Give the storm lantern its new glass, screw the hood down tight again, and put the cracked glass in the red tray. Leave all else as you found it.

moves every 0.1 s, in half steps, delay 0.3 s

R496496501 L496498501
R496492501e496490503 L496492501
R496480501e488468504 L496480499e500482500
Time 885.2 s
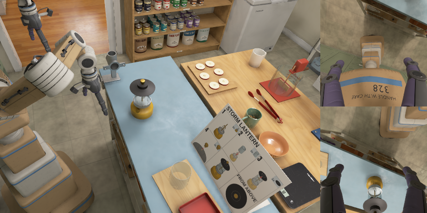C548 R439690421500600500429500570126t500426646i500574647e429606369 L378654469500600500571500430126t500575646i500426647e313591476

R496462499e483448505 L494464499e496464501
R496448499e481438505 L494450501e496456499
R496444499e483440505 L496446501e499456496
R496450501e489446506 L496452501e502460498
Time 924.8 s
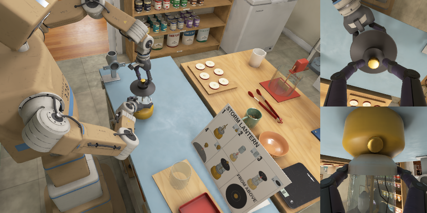C548 R487743477531553579407500536093t500443647i500553646e473685368 L488705477500600500439500579037t500527646i500474646e435615487

L496496499500618500500e503504493
L496498499500620500500e503504493
L496498499502620500500e503506493
L496498499502616500500e503506493
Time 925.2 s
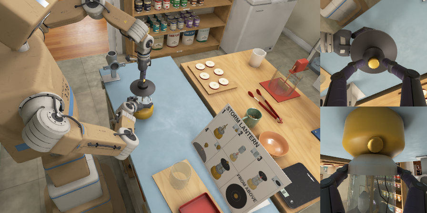C548 R487743477531553579407500536093t500443647i500553646e473685368 L488705478500600500522500597037t500527646i500474646e435615487

L496498499500618500500e503504493
L496498499500618500500e501502496
L496496499500618500500e501504496
L496496501500620500500e501504496
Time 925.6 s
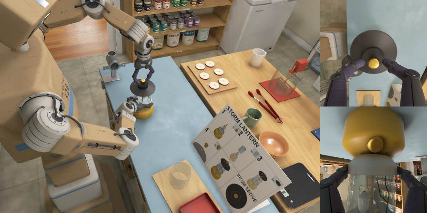C548 R487743477531553579407500536093t500443647i500553646e473685368 L488705477500600500590500543037t500527646i500474646e435615487

L496498501500616500500e502506498
L496498499500616500500e503508495
L496498499500618498500e503504495
Ri500480499 L496498499500620498500e502502498
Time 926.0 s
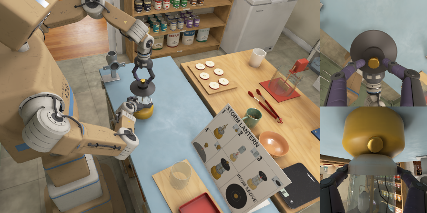C548 R487743477531553579407500536093t500443647i500553646e473685368 L488705478500600500590500456037t500527646i500474646e435615487

L496496501502616500500e501500494
L498496498500610500500
L498498498500570500500
L496498499500524500500
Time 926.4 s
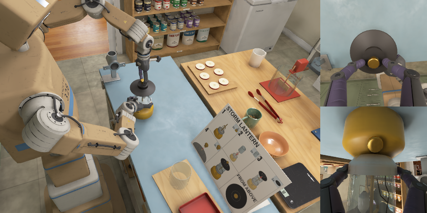C548 R487743477531553579407500536093t500443647i500553646e473684368 L488705478500600500523500403037t500527646i500474646e435614487

Rt500513501i500482500
hold
Lt500495500i500506500
Lt500497499i500504499
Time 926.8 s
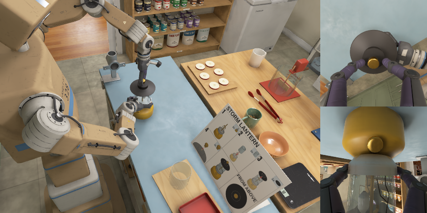C548 R487743477531553579407500536093t500443647i500553646e473685368 L488705477500600500481500402037t500527646i500474646e435613486

L496496501t500488496i500519494
Lt500496500i500505500
hold
Lt500496499i500508498
Lt500484493i500526488
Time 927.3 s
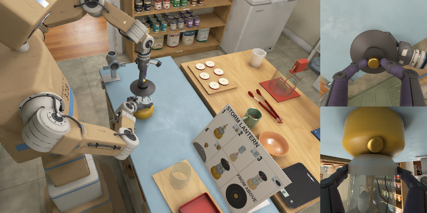C548 R487743477531553579407500536093t500443647i500553646e473685368 L488705478500600500481500402026t500522645i500480645e435613486

L496498499t500473486i500539476
L496498499500496500500t500473486i500539475
L495496497500476500500t500472486i500540475
L496496499500448500500
L496498499500418498500
L496498499500394498500
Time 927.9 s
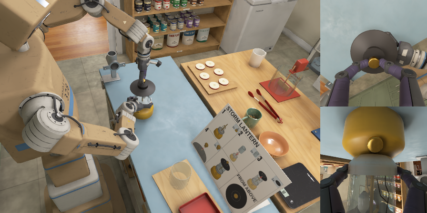C548 R487743477531553579407500536093t500443647i500553646e473685368 L488705478500600500482500402018t500518644i500484645e435613486

L496498499500382500500
L496498499500380500500
L496498499500380500500
L496498499500380500500e505512491
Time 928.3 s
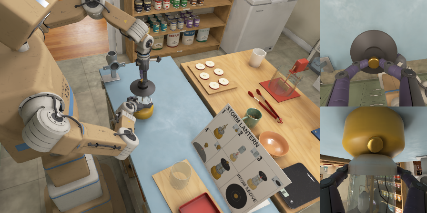C548 R487743477531553579407500536093t500443647i500553646e473685368 L488705478501600500538500408018t500518644i500484645e435616488

Rt500514501i500481500 L496498499500380500500e503502491
L496498499500382500500e503506493
L496498501498382500500e503504493
Ri500480499 L496498501500382500500e501504496
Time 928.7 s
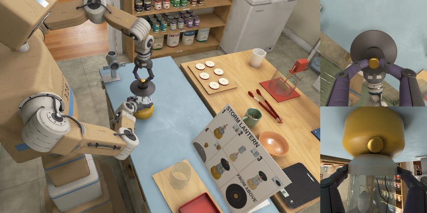C548 R487743477531553579407500536093t500443647i500553646e473685368 L488705478500600500596500473018t500518644i500484645e436620488

L496498501500382500500e503504491
L496496499500382500500e503504491
L496496501500384500500e503506493
L496498501500382500500e501502496
